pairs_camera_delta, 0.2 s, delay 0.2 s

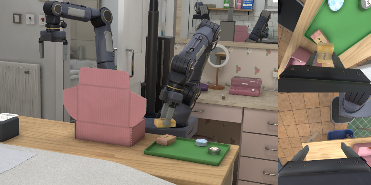R -402 -168 2136, -3 98 21, 94 10 -33, 110. L 99 108 1755, -28 95 14, 22 21 -95, 49. Base. Camera 567, 3 -98 -21

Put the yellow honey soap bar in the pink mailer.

R: position x=+0 y=+0 z=+0 rotation rx=-0.1 ry=+0.0 rz=-0.1 | L: position x=-97 y=-30 z=+46 rotation rx=+0.9 ry=-22.6 rz=-4.4 grip=-5 | base forward=+0 left=+0 turn_left=+0.0
